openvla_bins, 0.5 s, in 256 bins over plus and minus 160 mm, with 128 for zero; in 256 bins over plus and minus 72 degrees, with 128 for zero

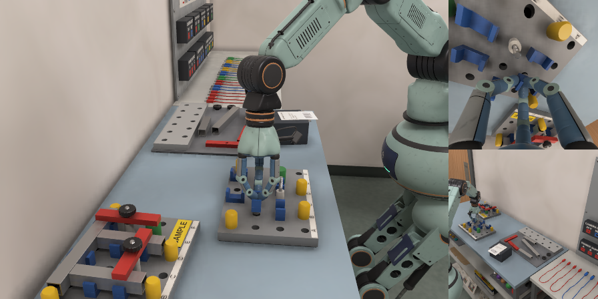R 72 94 893, 0 97 26, -12 25 -96, 5, tips 0 -17 147, 6 4 147, -6 4 146. Base. Camera 1370, 0 -91 -41

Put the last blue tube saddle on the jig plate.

128 139 133 128 128 128 0 128 128 128 128 128 128 128 128 128 128 128 128
